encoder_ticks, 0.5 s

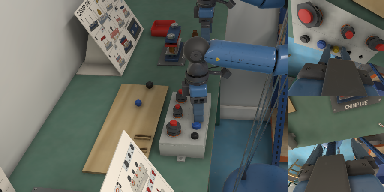R joints -14 -16 130 0 -114 14, 315 -158 130, 0 0 -100, 0 -100 0, 94. L joints 4 -20 120 0 -100 7, 308 232 56, 0 0 -100, 19 -98 -1, 35. Torso joints 810. Base. Camera 181 1307 857, 22 -80 -55, -97 -21 -8
1892,1869,3527,2048,748,2204,94,2091,1818,3411,2045,913,2130,35,810,0,0,2048

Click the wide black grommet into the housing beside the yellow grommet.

1893,1869,3526,2048,748,2203,94,2060,1849,3468,2051,826,2140,35,810,0,0,2048
